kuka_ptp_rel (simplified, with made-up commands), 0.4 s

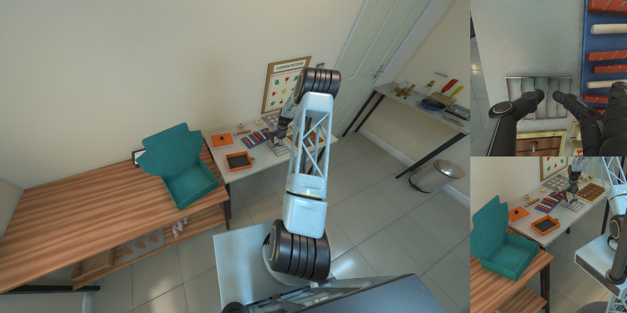R joints 25 55 2 86 4 33 -39, 782 -300 58, 11 2 -99, 97 20 12, 15, tips 0 -20 176, 30 118 163, 0 18 178, -30 118 163. Torso joints 612. Camera 15 186 918, 62 -14 -77, -22 -98 0

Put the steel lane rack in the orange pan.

PTP_REL {A1 0.20, A2 2.37, A3 0.22, A4 -1.13, A5 -0.23, A6 -1.14, A7 -0.53}
GRIP(15.0)
SET_index({index_x 0.0, index_y -1.2, index_z 1.0})
SET_ring({ring_x 0.0, ring_y -1.2, ring_z 1.0})
